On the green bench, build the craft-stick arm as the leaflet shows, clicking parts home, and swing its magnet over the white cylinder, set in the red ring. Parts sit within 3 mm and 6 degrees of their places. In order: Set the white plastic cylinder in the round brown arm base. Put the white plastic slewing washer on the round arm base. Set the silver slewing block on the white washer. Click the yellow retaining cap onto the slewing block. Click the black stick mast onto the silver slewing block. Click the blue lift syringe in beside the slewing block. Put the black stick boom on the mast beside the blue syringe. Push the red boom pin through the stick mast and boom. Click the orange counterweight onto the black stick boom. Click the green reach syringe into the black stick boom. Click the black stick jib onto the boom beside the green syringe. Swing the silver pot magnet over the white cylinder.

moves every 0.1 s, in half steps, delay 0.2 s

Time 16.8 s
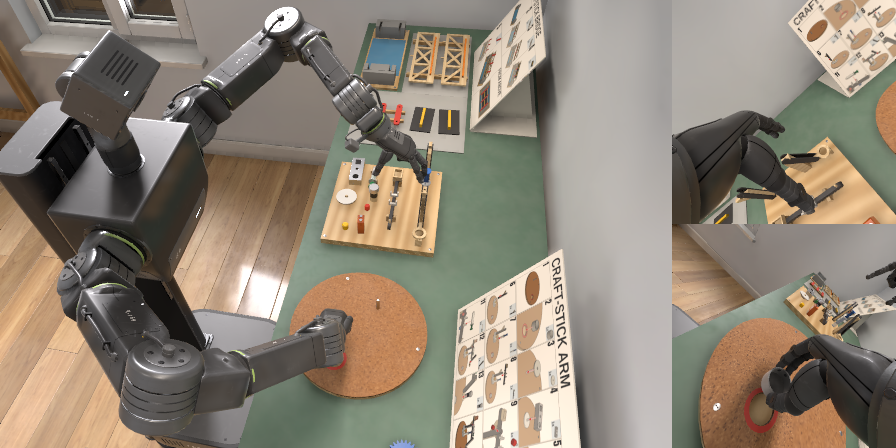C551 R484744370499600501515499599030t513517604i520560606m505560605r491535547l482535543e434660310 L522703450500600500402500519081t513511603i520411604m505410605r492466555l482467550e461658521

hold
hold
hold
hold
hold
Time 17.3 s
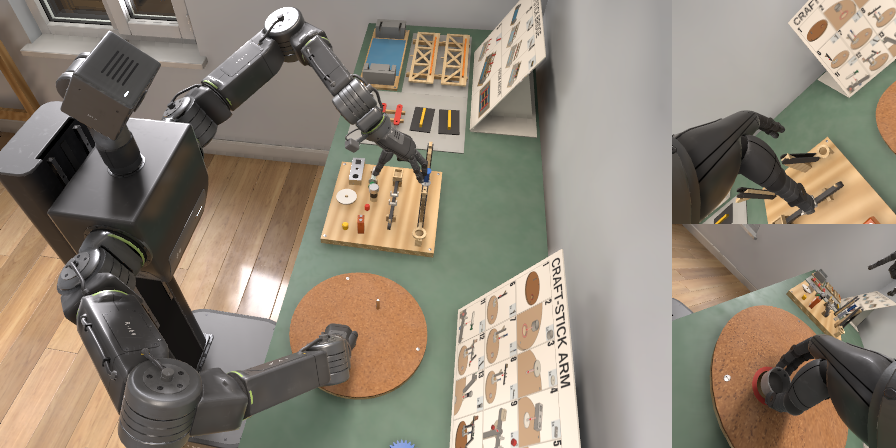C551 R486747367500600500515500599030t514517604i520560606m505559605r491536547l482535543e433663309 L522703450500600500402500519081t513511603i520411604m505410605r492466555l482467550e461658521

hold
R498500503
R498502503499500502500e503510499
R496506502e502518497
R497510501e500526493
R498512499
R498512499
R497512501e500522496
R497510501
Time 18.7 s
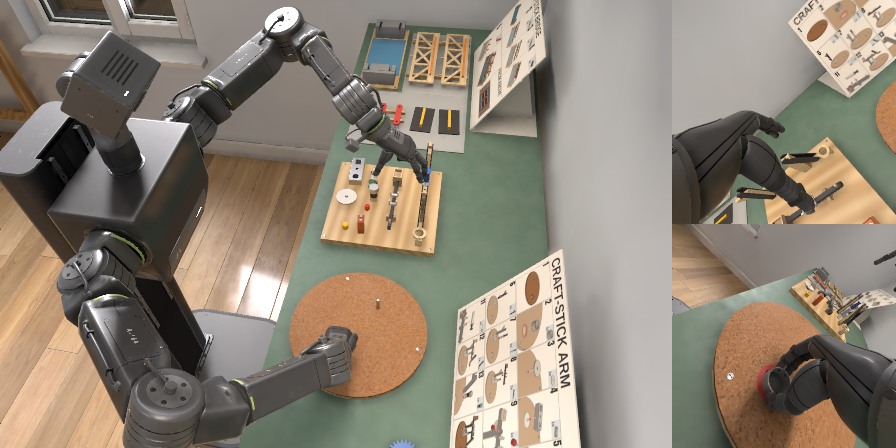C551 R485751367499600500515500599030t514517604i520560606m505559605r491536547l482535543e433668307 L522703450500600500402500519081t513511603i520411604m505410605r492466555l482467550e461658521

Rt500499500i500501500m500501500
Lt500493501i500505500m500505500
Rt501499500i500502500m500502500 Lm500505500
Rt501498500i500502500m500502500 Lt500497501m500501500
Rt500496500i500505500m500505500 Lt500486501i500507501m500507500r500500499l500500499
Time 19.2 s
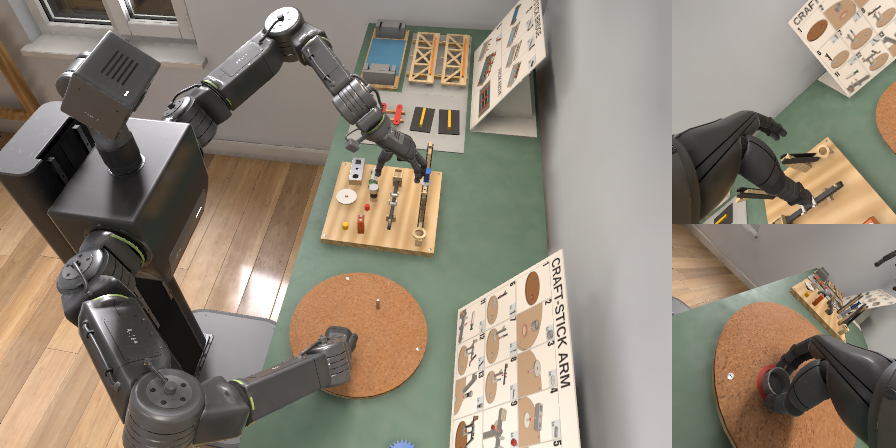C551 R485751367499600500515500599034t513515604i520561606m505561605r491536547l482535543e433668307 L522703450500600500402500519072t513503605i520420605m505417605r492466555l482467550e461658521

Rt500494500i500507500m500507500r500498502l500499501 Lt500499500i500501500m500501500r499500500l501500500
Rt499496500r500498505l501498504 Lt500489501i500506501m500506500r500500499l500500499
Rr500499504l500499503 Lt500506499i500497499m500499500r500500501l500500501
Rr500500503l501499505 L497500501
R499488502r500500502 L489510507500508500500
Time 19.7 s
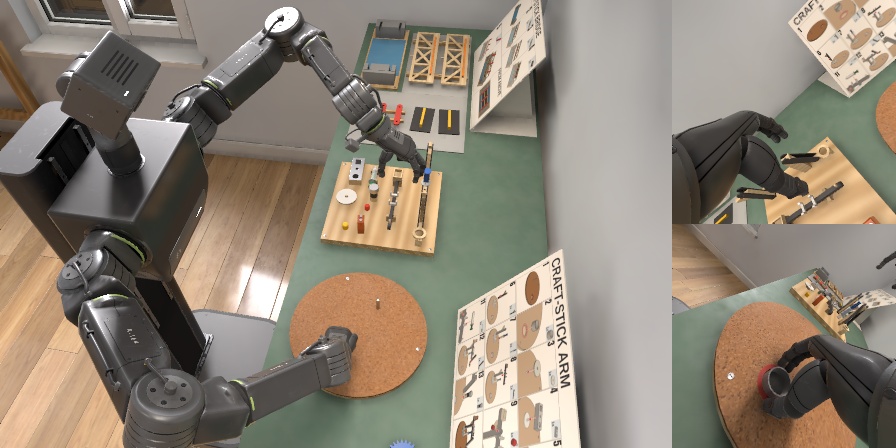C551 R485751367499600500515500599046t513510604i520569606m505568605r491534551l482533546e433668307 L522703450500600500402500519059t513494606i520425606m505422605r492466555l482467549e461658521

R498474499l501499503e489504491 L477524519500518500500i500498500
R498456496500504500500r500500502e480502486 L464540532500532500500
R497444489500508500500l500500501e468500479 L453554544500542500500
R498428476500518500500r500500502l500500501e455488473 L447562550500548500500
R499414460501528498500e441486467 L445566553500550500500
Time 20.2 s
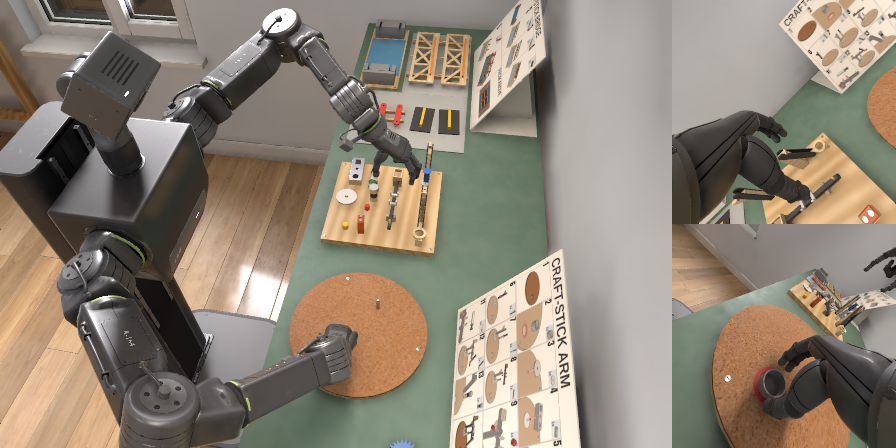C551 R485746367499600500517500599047t513510604i520569606m505569605r491534554l482533549e431668305 L518708454500600500405500531068t513501605i520420605m505420605r492466556l482467550e457662527

R500404446501538498500e430478465 L442566554500550500500
R499398439501542498500r500500501e424474467 L442568554500550500500
R499398436500544500500 L442568554500550500500
R499398436500546500500 L442568554499552502500
R499402439500544500500 L445568553500552500500
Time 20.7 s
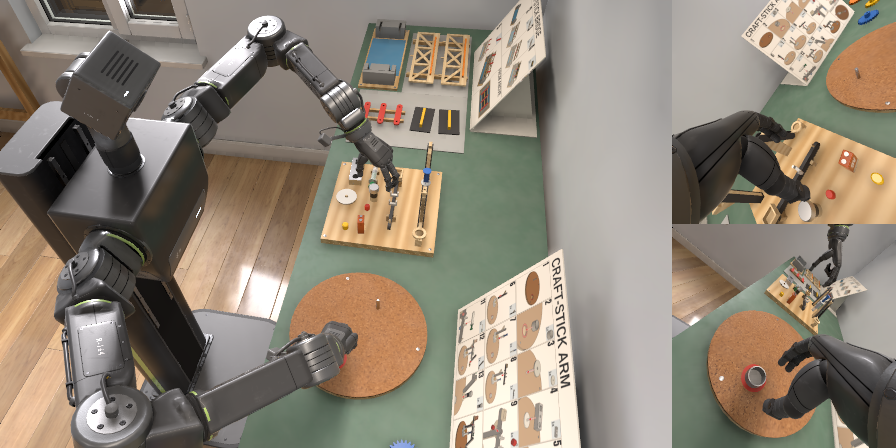C551 R486728357500600501539499592047t513510604i520569606m505569605r491534555l482533550e417664299 L507721464500600501421500561068t513501605i520420605m505420605r492466556l482467550e444672538

R500406442498542499500 L445568553500552500500
R500414446498538499500 L446566552500550500500
R498424452497534501500 L448564548500548500500
R499436460500528500500 L457562542500544500500
R499446467500524500500 L463556534500540500500
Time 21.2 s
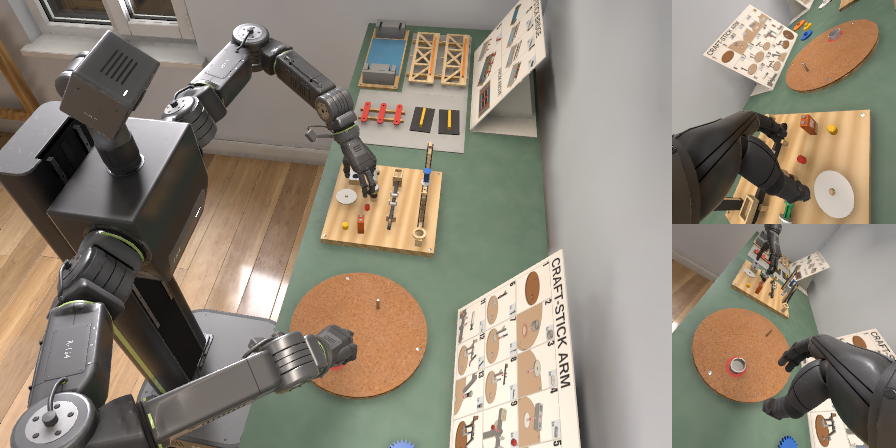C551 R486711346500600500562500578047t513510604i520569606m505569605r491534555l482533550e406660296 L497734474500600500445500584068t513501605i520420605m505420605r492466556l482467550e432680544

R500464477500516500500 L474550524500534500500
R499478486 L484544516500528500500
L490532508500518500500
hold
L497506501500504500500
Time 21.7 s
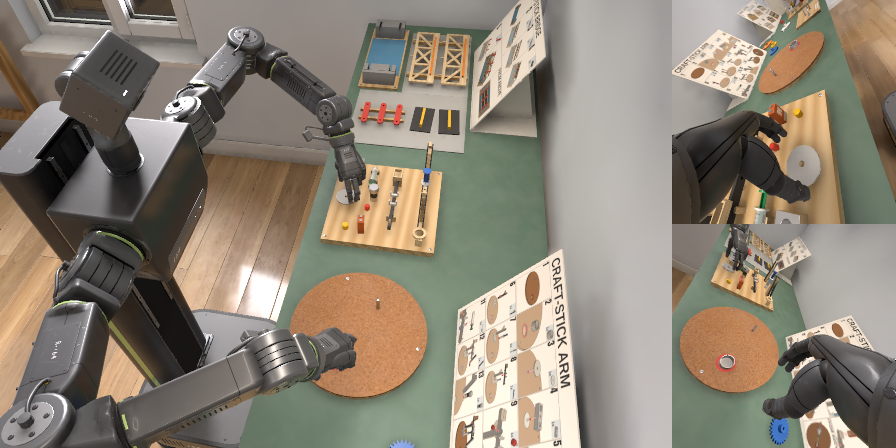C551 R486704341500600500570500571047t513510604i520569606m505569605r491534555l482533550e402659295 L492744479500600500465500594068t513501605i520420605m505420605r492466556l482467550e429681545

hold
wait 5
L496498500
hold
hold
hold
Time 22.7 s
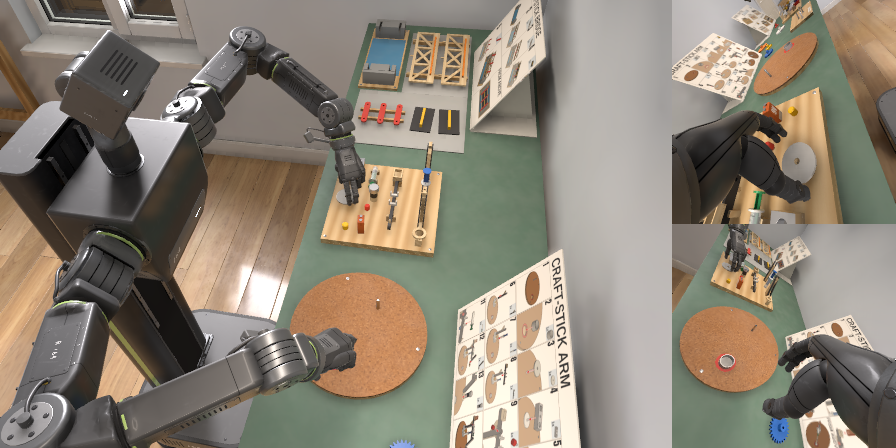C551 R486704341500600500570500571047t513510604i520569606m505569605r491534555l482533550e402659295 L492745479500600500467500594068t513501605i520420605m505420605r492466556l482467550e430681545

L498508499
L498520499
L497526501
L497526501
hold
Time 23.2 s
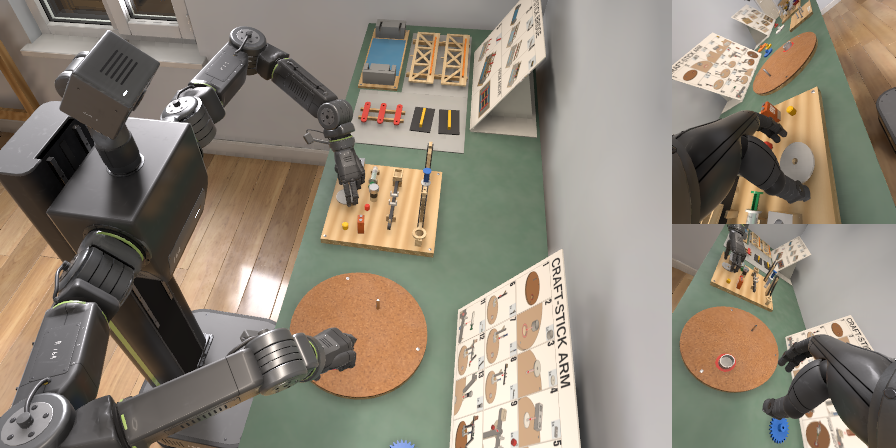C551 R486704341500600500570500571047t513510604i520569606m505569605r491534555l482533550e402659295 L492747479500600500467500594068t513501605i520420605m505420605r492466556l482467550e430682545

hold
hold
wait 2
Lt500496500i500505500m500505500
hold
Lt500496500i500505500m500505500
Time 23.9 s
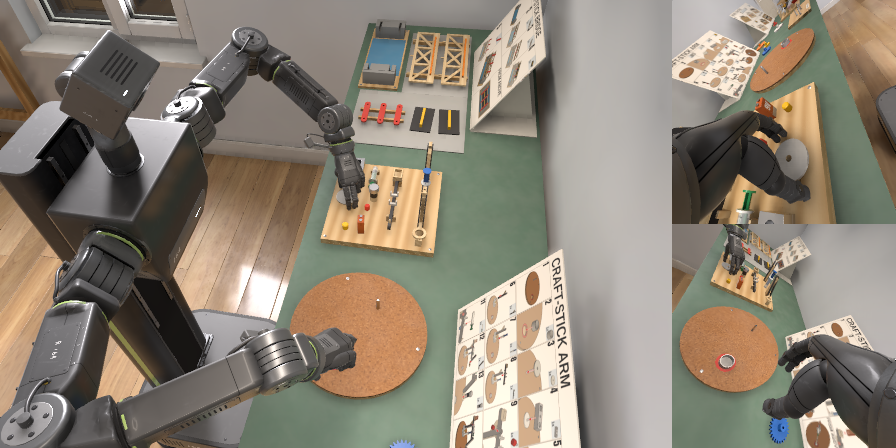C551 R486704341500600500570500571047t513510604i520569606m505569605r491534555l482533550e402659295 L492749479500600500467500594068t513501605i520421605m505420605r492466556l482467550e431682544

Lt500496500i500505500m500505500
Lt500496500i500505500m500505500
Lt500496500i500505500m500505500
Lt500496500i500505500m500505500
Lt500496500i500505500m500505500
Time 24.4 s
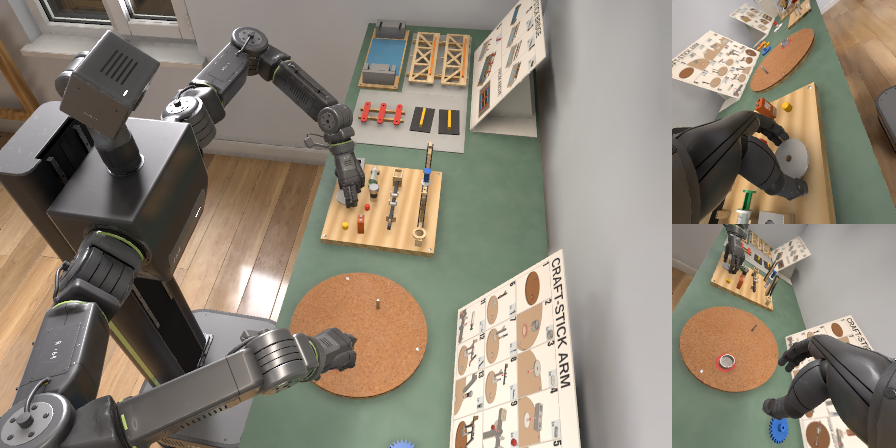C551 R486704341500600500570500571047t513510604i520569606m505569605r491534555l482533550e402659295 L492749479500600500467500594053t513495605i520429605m505429605r492466556l482467550e431682544

Lt500501500i500501500m500502500
Lt500494500i500503500m500503500r500500499l501500499
Lt500486499i500506500m500506499r500500497l501500498
Lt501480498i499509499m500508498
Lm500508498l500500498
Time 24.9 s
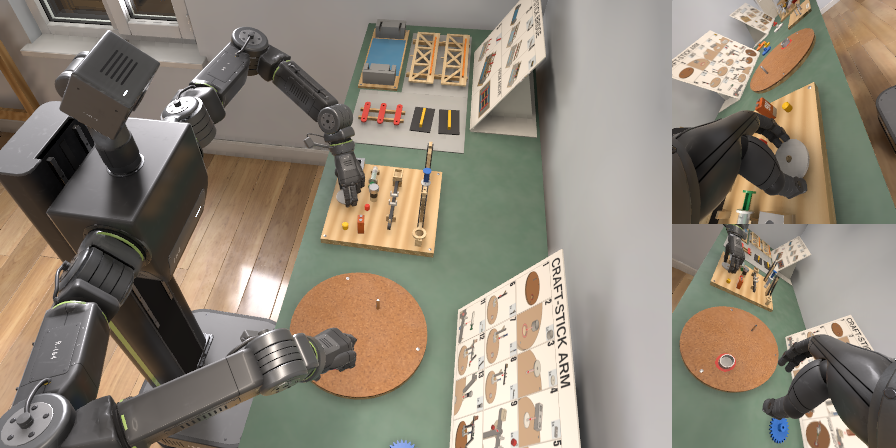C551 R486704341500600500570500571047t513510604i520569606m505569605r491534555l482533550e402659295 L492749479500600500467500594049t513493605i520432605m505431606r492466556l482467550e431682544

Lt501481497i499510498m500511497r500500498l500500498
Lr500500498
Li499510499m500510498r500500498l501500498
Lr500500498
hold
Lr500500498l500500498
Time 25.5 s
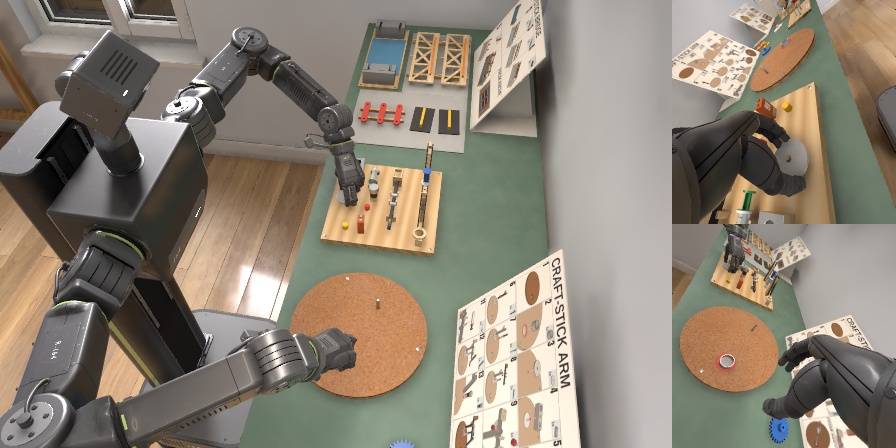C551 R486704341500600500570500571047t513510604i520569606m505569605r491534555l482533550e402659295 L492749479500600500467500594047t513491604i520433605m505432605r492467551l483467546e431682544

L498492499
L498476499
L496464491r500499498l500499499
L493458473
L489462444
L485468412
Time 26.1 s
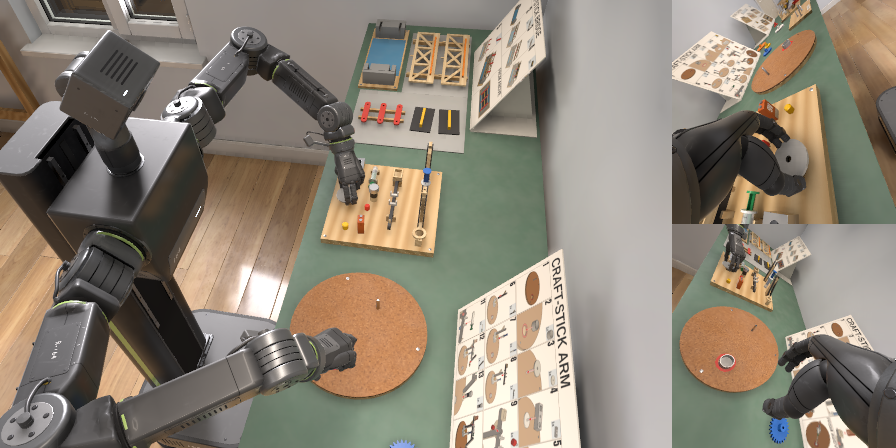C551 R486704341500600500570500571047t513510604i520569606m505569605r491534555l482533550e402659295 L492746478500600500467500594047t513491604i520433605m505432605r492466548l482466544e430681545

Re502500501 L480476385e573476471
L477482370
L480486362500498500500
L486488359
L498490359
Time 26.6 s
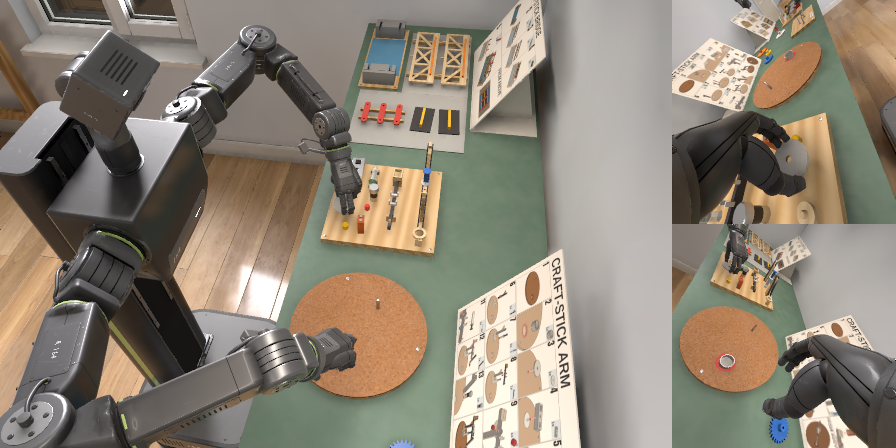C551 R486704341500600500570500571047t513510604i520569606m505569605r491534555l482533550e402659295 L489741460500600501467500594047t513492604i520433605m505432605r492466548l482466544e443677539

L510490359e619468399
L525490361498498499500
L540490363
L551490368
L559492370497498498500r499499499l500499499
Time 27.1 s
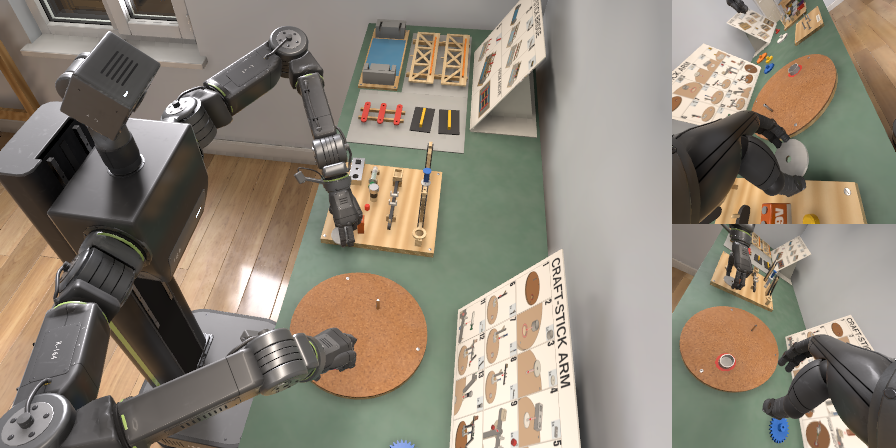C551 R486704341500600500570500571047t513510604i520569606m505569605r491534555l482533550e402659296 L491739434500600501466499594047t513492604i520433605m505432605r492466548l482466544e465671521

L559492374
L558494383497498498500e556500382
L552496394e545500389
L548502408498498499500
L537512427
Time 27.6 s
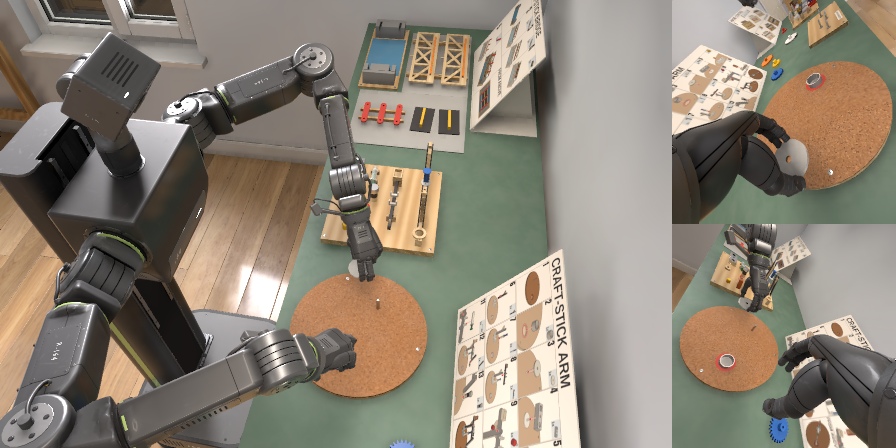C551 R486704341500600500570500571047t513510604i520569606m505569605r491534555l482533550e402659295 L502738409500600501465499594047t513492604i520433605m505432605r491465547l482465543e478670498

L529522447
L517524468
L509518485
hold
hold
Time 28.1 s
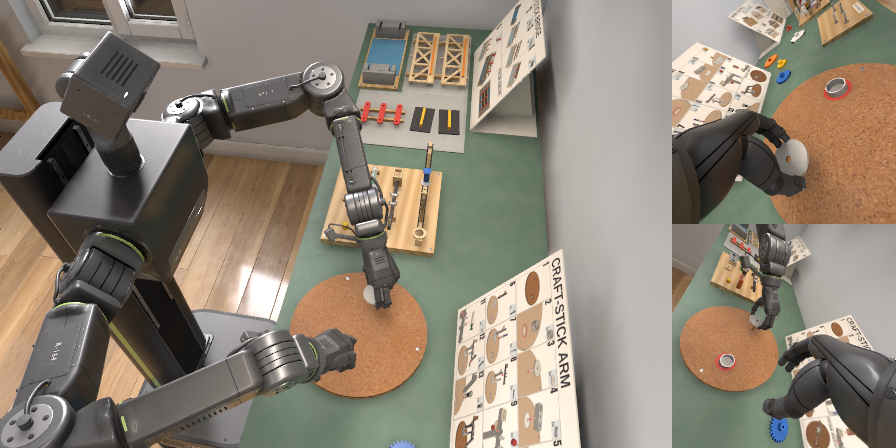C551 R486704341500600500570500571047t513510604i520569606m505569605r491534555l482533550e402659295 L508741397499600500464499593047t513492604i520433605m505432605r491465547l482465543e482673487

hold
hold
L499498502
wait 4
L498498503
hold
hold
L498500503t502481498r500499500
L498500503498500499500
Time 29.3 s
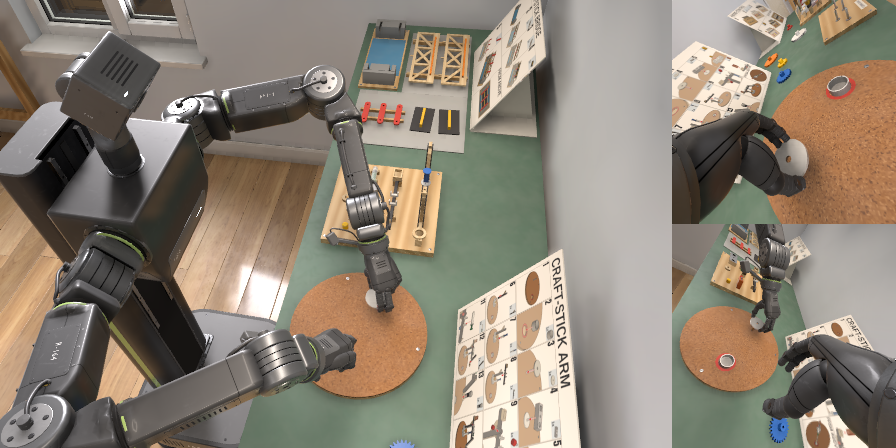C551 R486704341500600500570500571047t513510604i520569606m505569605r491534555l482533550e402659295 L509741396500600500464500593047t513492604i520433605m505432605r491465547l482465543e482673487

L499502502
L499506502497500501500
L499510502
L499512502
L498514503
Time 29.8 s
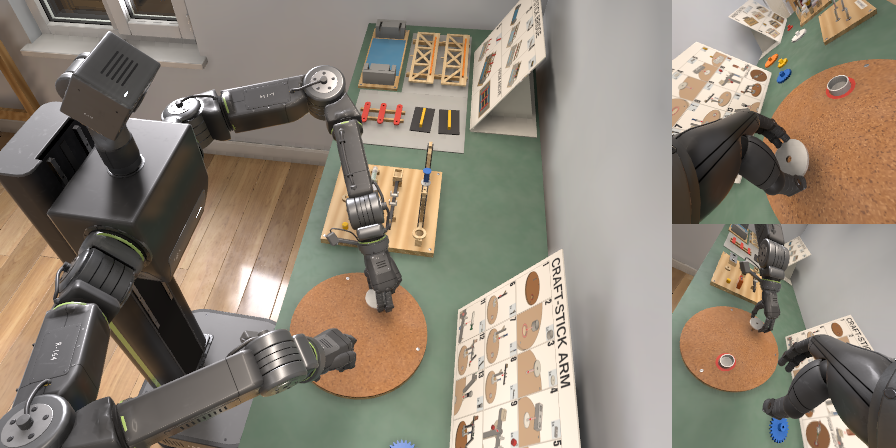C551 R486704341500600500570500571047t513510604i520569606m505569605r491534555l482533550e402659295 L509742396500600499464501593047t513492605i520433605m505432605r491464547l482465543e482674487

L498514503
L496514502
L499514502
L499514502
L499514502
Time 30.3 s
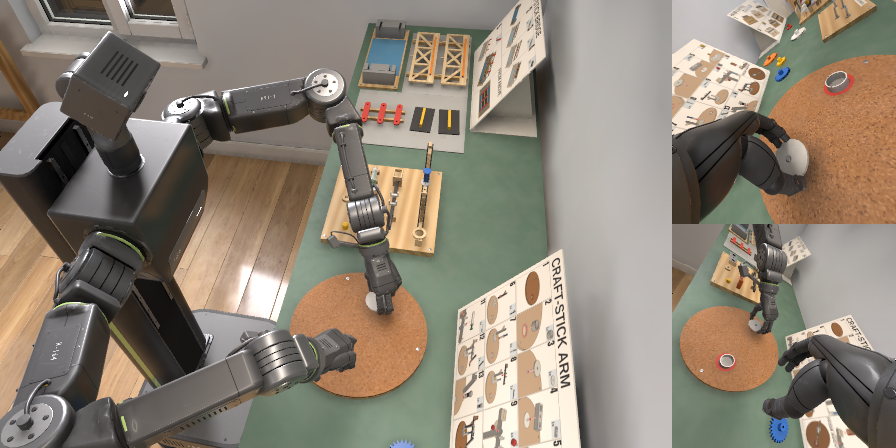C551 R486704341500600500570500571047t513510604i520569606m505569605r491534555l482533550e402659295 L509745397500600499464501593047t513492605i520433605m505432605r491464547l482465543e482676487

L497514501
L497514501
L497514501
L498514503
L498514503
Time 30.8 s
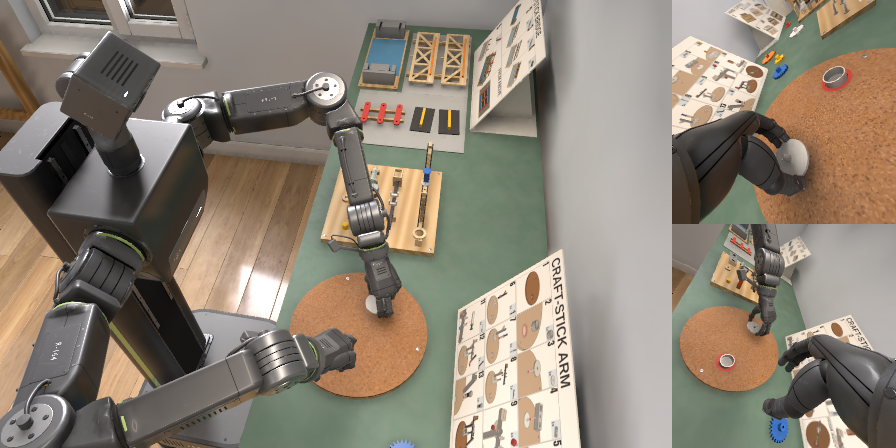C551 R486704341500600500570500571047t513510604i520569606m505569605r491534555l482533550e402659295 L509748396500600499464501593047t514492605i520433605m505432605r491464547l482465543e483678486

L498514503
L499512502
hold
Lt500481497
hold
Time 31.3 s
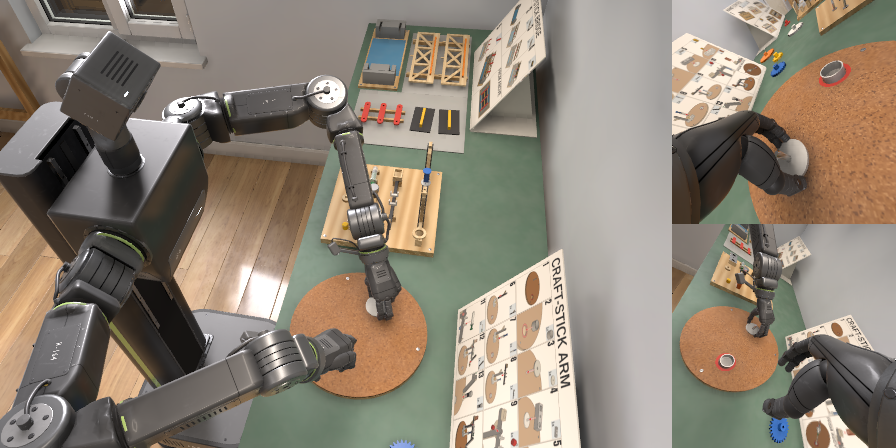C551 R486704341500600500570500571047t513510604i520569606m505569605r491534555l482533550e402659295 L509751397500600499464501593047t514492605i520433605m505432605r491464547l482465543e483679486

hold
Lt500490499i499505499m500505499
L496498502t501500500i500499500m500501500
Lt501501500m500499500
Lt501501500i500498500m500498500
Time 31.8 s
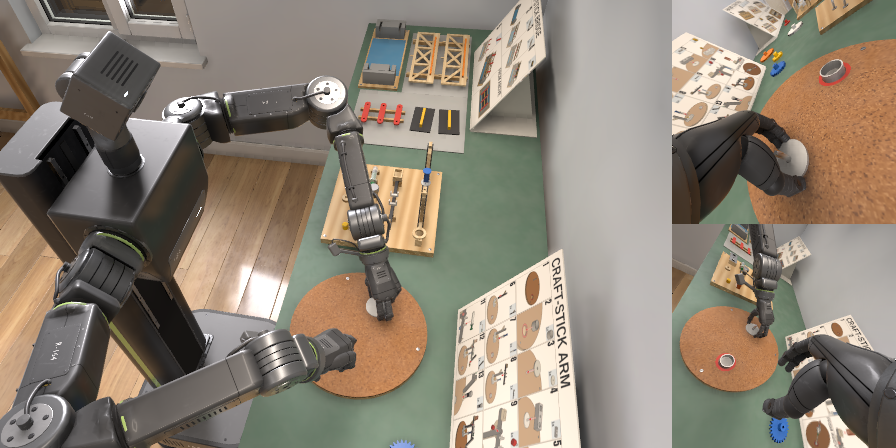C551 R486704341500600500570500571047t513510604i520569606m505569605r491534555l482533550e402659295 L509751396500600499464501593048t513493604i520432605m505432605r491464547l482465543e483679486

Lt500502500i500498500m500498500
Lt500502500i500497500m500497500
Lt500506500i500492500m500493500r500500502l500501503
Lt500504500i500493500r500501503
Lt499503500r500502506l501502505
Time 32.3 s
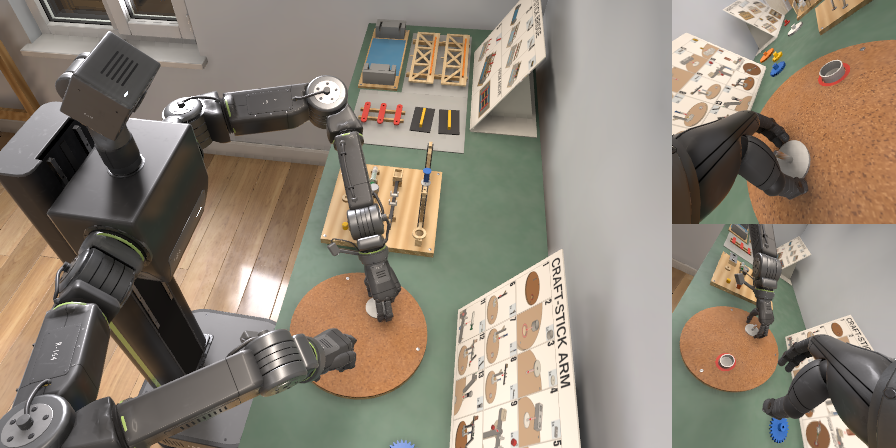C551 R486704341500600500570500571047t513510604i520569606m505569605r491534555l482533550e402659295 L509751397500600499464501593056t513496604i520428605m505427605r491464547l482465543e483679486

Ll500501503
L499494502r500500503l500500502
L499484502r500500502l500500501e500484496
L498466503r500500502l500500501e499474502
L497448505500498500500e497466510
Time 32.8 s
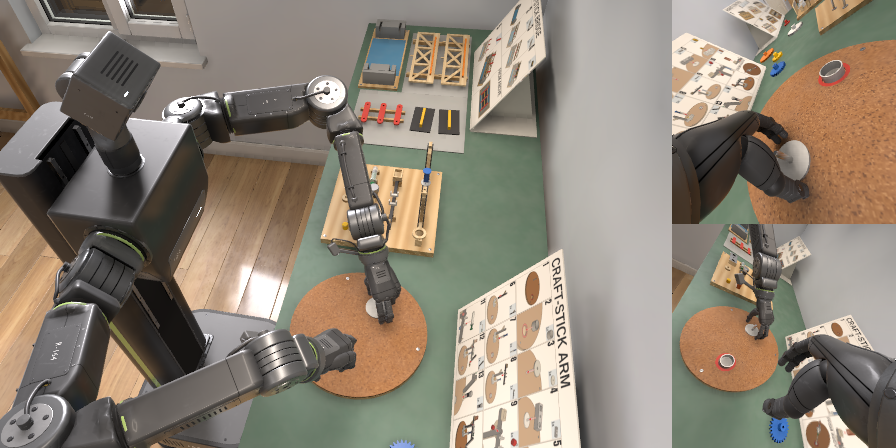C551 R486704341500600500570500571047t513510604i520569606m505569605r491534555l482533550e402659295 L509750397500600499464501593064t513499604i520423605m505423605r491466553l482466548e483679486

L496428519500494500500l500500501
L495412539497490501500r500500501l501500501
L494412569496482502500
L492426600495474504500
L491450625494468506500e450474615
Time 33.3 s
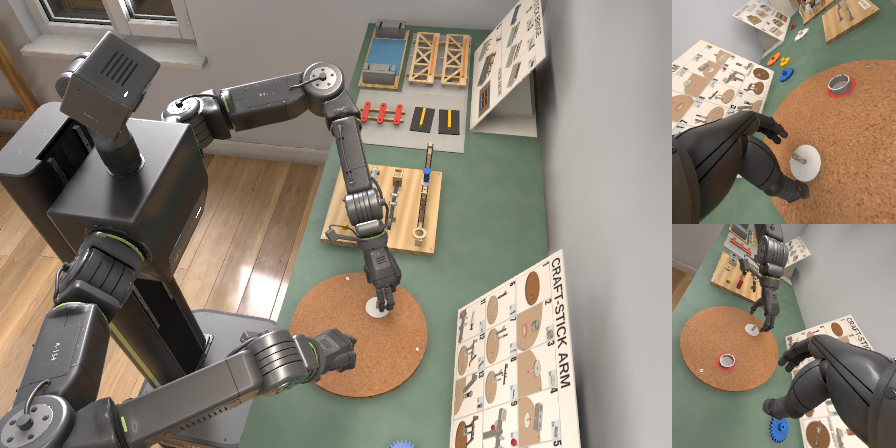C551 R486704341500600500570500571047t513510604i520569606m505569605r491534555l482533550e402659295 L509737401500600498460502592064t513499604i520423605m505423605r491466555l482467549e481671492

L489474640493464508500
L488488649493462508500
L487496651493460508500
L487500651493460508500
L487502651493460508500e401524611
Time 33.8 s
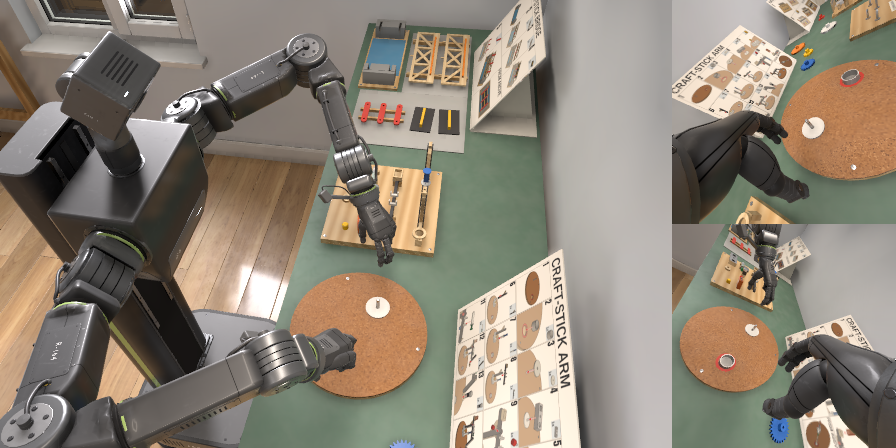C551 R486704341500600500570500571047t513510604i520569606m505569605r491534555l482533550e402659295 L507731426497600493440504580064t513499604i520423605m505423605r491466556l482467549e469669516

L487502651493460508500e391522605
L487502651492460509500
L487502651492460509500
L487502651493460508500
L487502651493460508500
